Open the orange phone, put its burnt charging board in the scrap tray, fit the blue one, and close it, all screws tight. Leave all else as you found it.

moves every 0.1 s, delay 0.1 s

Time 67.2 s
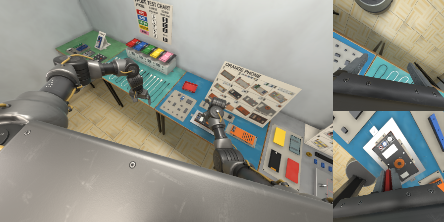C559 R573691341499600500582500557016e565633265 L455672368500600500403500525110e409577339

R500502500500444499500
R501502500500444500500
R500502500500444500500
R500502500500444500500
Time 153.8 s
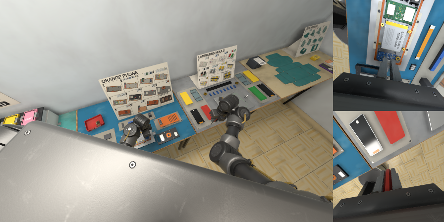C559 R582679334500600500599500511016e563631269 L464704319500600500462500593009e438644247

L499508500
L499509500
L499506500
L500503500
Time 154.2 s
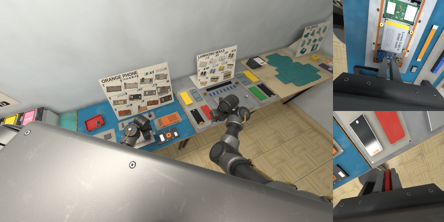C559 R582679334500600500599500511016e563631269 L464707319500600500462500593009e437644247

L500502500
hold
hold
L499501500500500500510
hold
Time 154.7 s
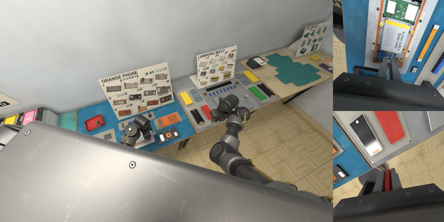C559 R582679335500600500599500511016e563631269 L464707319500600500462500593009e437644248

hold
hold
R499499500 L500499500
L500493500
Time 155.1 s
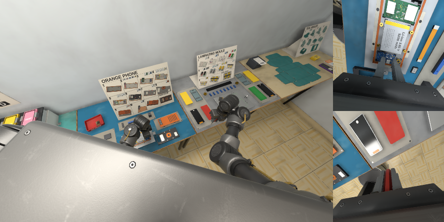C559 R582679334500600500599500511016e563631269 L463707319500600500462500593019e437644248

L500488502
L498489509
L496494517
L493499527
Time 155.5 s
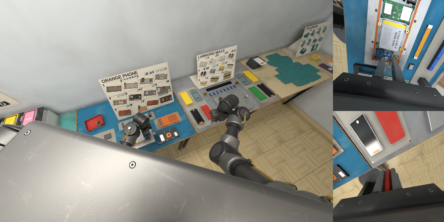C559 R581679335500600500599500511016e562631269 L463703322500600500462500593019e439644248

L491502534500500500505
L490503537
L491502534
L493501526
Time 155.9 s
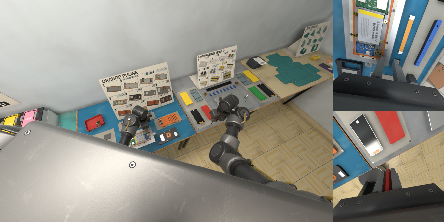C559 R582679334500600500599500511016e563631269 L459704336500600500462500593024e441644259

L495501517
L497500508
R501500499 L500500502
L501500500
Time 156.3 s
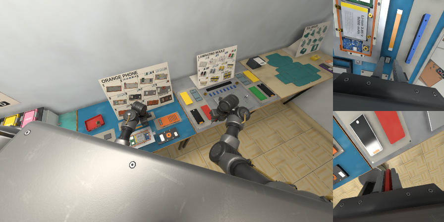C559 R581679334500600500599500511016e563631269 L457704342500600500462500593024e441643267

hold
hold
hold
R499500501 L499500500
hold
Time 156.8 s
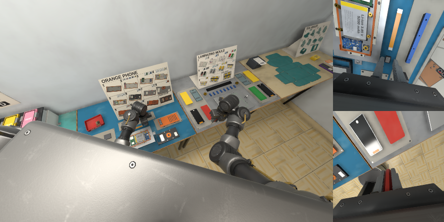C559 R582679334500600500599500511016e563631269 L458705342500600500462500593024e441643267

hold
hold
L500505499
L500511499
L500514500
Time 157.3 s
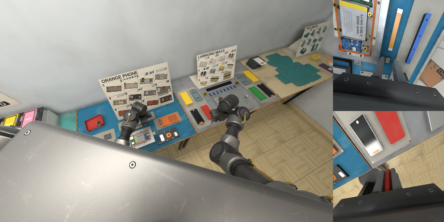C559 R582679335500600500599500511016e563631269 L457706342500600500462500593024e441643267

L500512500
L500510500
L500507500500501500500
hold
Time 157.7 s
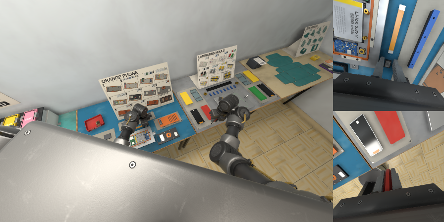C559 R582679335500600500599500511016e563631269 L458711342500600500462500593024e439643268

L500501500
hold
L500500500500500500476
hold
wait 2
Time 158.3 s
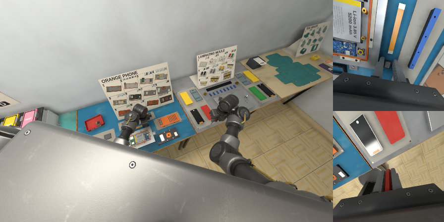C559 R582679335500600500599500511016e563631269 L458711342500600500463500593018e439643269

hold
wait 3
L500492500
L501484499
L501480496
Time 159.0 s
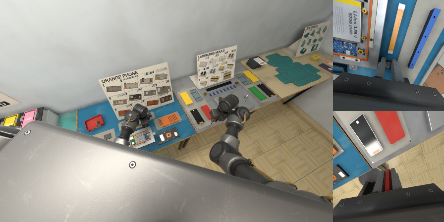C559 R582679335500600500599500511016e563631269 L458710342500600500463500593017e439643268

L501482492
L502488484
L504496474500499500500
L504500463
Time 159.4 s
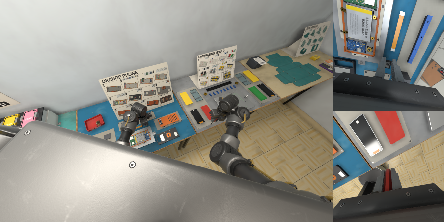C559 R581679335500600500599500511016e563631269 L458703339500600500463500593017e441644264

R500499499 L505501456
L506501456
L506501461
L504501470
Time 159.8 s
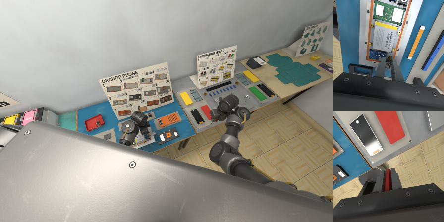C559 R582679335500600500599500511016e563631269 L460703322500600501462499593017e439644248

L502501481
L501500491
hold
hold
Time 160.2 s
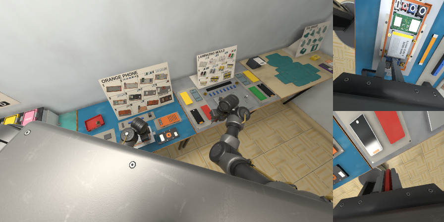C559 R582679334500600500599500511016e563631269 L462703313500600500462500593017e436644240

hold
hold
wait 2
L501505500
L503509500
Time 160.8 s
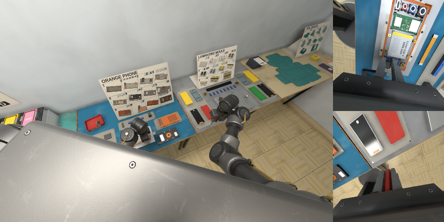C559 R582679334500600500599500511016e563631269 L462704313500600500462500593017e437644240

L502509500
L501507500
L500506500
L500507499
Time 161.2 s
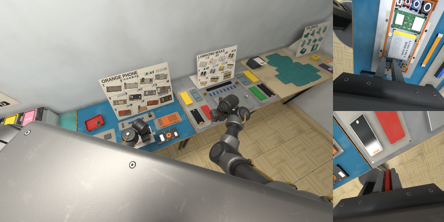C559 R582679335500600500599500511016e563631269 L462707313500600500462500593017e435644242

hold
hold
hold
hold
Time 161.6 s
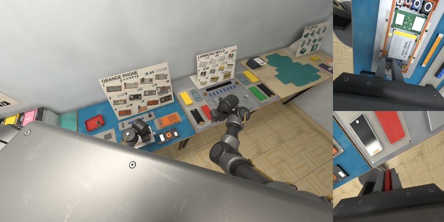C559 R582679335500600500599500511016e563631269 L462707313500600501462499593017e435644242

hold
hold
hold
L500507500
L500508500
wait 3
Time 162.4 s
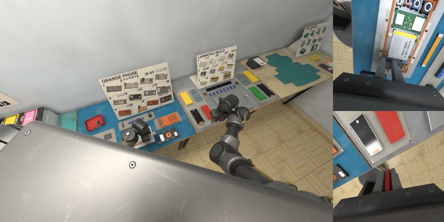C559 R582679335500600500599500511016e563631270 L462707314500600501462499593017e435644242

hold
hold
hold
hold
L500509500
L500510500
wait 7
L500504500
L500500500
L499499500
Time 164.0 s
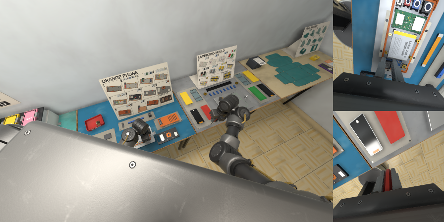C559 R582679335500600500599500511016e563631270 L462707314500600501462499593017e435644242

L499499499
L498499499
L498500499
L499501500
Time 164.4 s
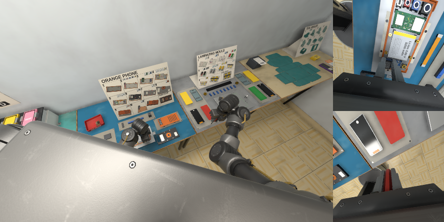C559 R581679335500600500599500511016e562631269 L462706313500600500462500593017e435644241

hold
hold
L500501500500500500510
L500501500500500500507
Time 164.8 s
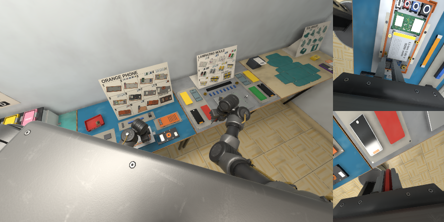C559 R582679334500600500599500511016e562631269 L461707313500600500462500593017e435644241

hold
hold
hold
hold
hold
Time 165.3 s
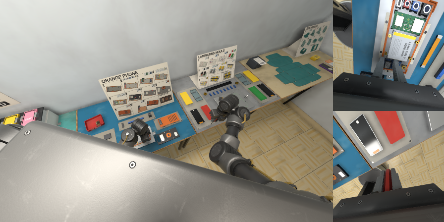C559 R582679334500600500599500511016e563631269 L462707313500600500462500593024e435644241

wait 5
L501499500
hold
hold
L501500500500500500476
hold
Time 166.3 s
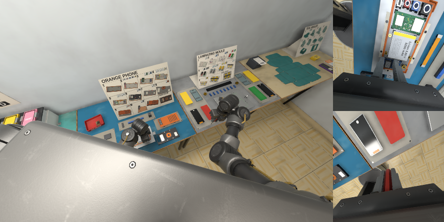C559 R582679334500600500599500511016e563631269 L462707313500600500462500593024e435644241

L500500500
hold
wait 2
L500502500
L500504500
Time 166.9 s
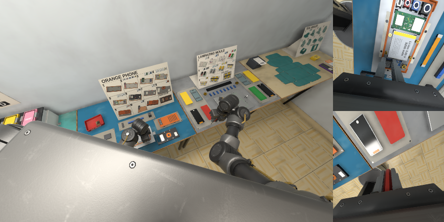C559 R582679334500600500599500511016e563631269 L462707313500600500462500593017e435644241

L500505500
L500507500
hold
L500507500
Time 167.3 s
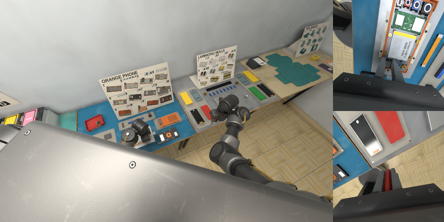C559 R582679335500600500599500511016e563631270 L462707313500600501462500593017e435644242

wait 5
L500504500
L500501500500500500510
L500501500500500500507
hold
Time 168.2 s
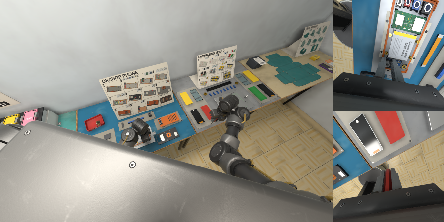C559 R582679335500600500599500511016e563631269 L462707313500600500462500593019e435644241

hold
L499498500
L499492501
L497487503
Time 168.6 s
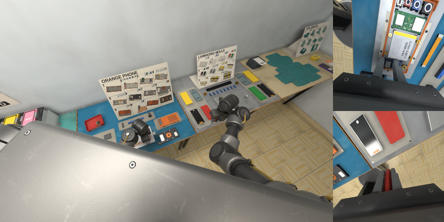C559 R582679335500600500599500511016e563631269 L462707313500600500462500593024e435644241

L491489509
L483495517
L475500526
L468502533
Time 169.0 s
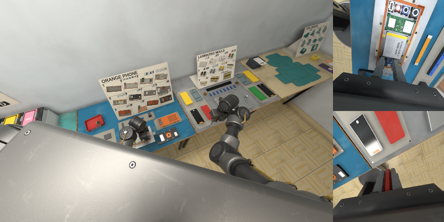C559 R581679335500600500599500511016e562631269 L458703317500600500462500593024e438644242

L466503536
L469503533
L476501525
L484500516
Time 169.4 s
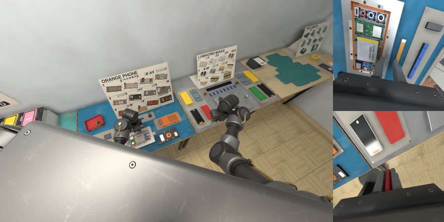C559 R582679334500600500599500511016e563631269 L445704330501600500462500593024e441644254

L492500508
hold
hold
hold
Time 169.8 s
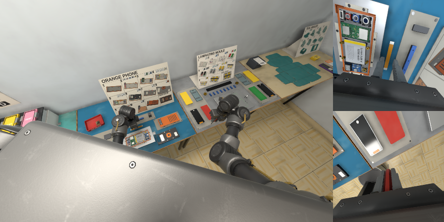C559 R582679334500600500599500511016e563631269 L441704335500600500462500593024e440644259

hold
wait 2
L500505500
L500511499
L499514499
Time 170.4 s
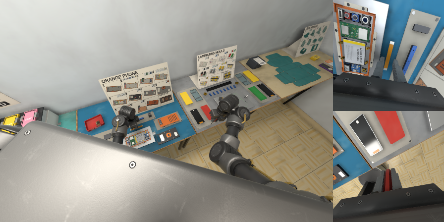C559 R582679334500600500599500511016e563631269 L441706335500600500462500593024e439644259

L499513500
L500510500
L501507500
hold
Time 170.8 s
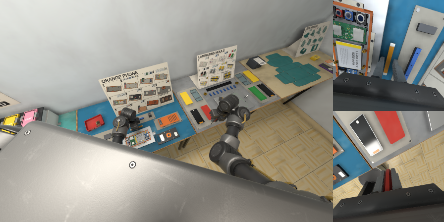C559 R582679334500600500599500511016e563631269 L441711335500600500462500593024e436644259

hold
hold
L500500500500499500497
hold
hold
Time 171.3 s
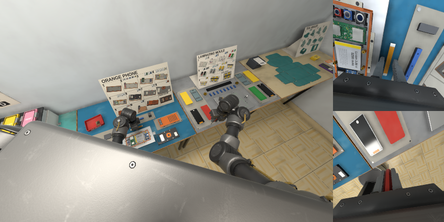C559 R582679334500600500599500511016e563631269 L441711335500600500462500592023e436644259

L500500500500500500497
hold
L500500500500500500497
hold
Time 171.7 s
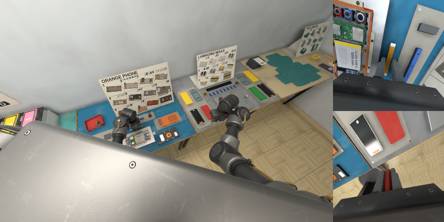C559 R582679334500600500599500511016e563631269 L441711335500600500461500592018e436644259

L500500500500500500497
hold
L500500500500500500497
hold
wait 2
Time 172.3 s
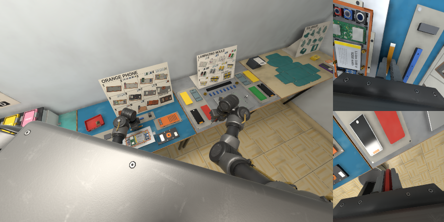C559 R582679334500600500599500511016e563631269 L441711335500600500461500592011e436644259

hold
L500491499
L500482499
L502479495
L504483490
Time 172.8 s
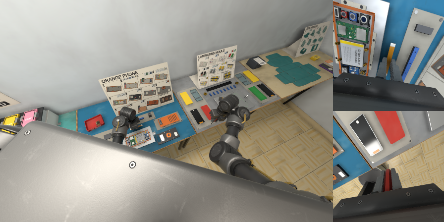C559 R582679334500600500599500511016e563631269 L441706335500600500461500592011e438644258

L508490480
L512497471
L515501463
L516501461
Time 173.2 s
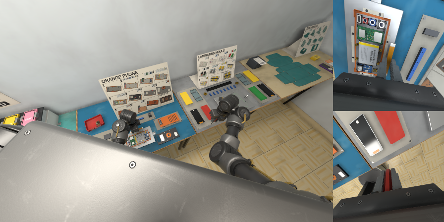C559 R582679334500600500599500511016e563631269 L444703325500600500461500592011e441644250

L513501469
L508501480
L504501490
hold
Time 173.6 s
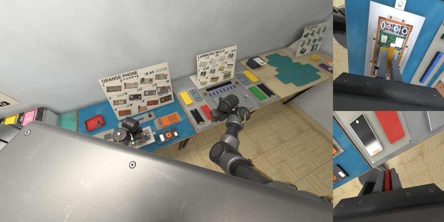C559 R582679335500600500599500511016e563631269 L449703314500600500461500592011e439643239

hold
hold
L500499500500501500500
hold
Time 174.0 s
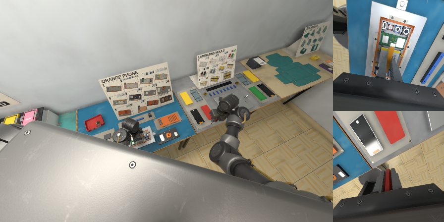C559 R582679334500600500599500511016e563631269 L449703313500600500461500592011e439643237

L500500500
hold
hold
L501500500
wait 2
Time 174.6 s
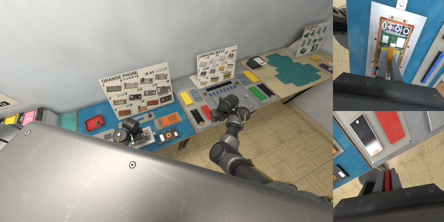C559 R582679334500600500599500511016e563631269 L450703313500600500462500593011e439643238

L500504500
L499507500
L499507500
L500505500
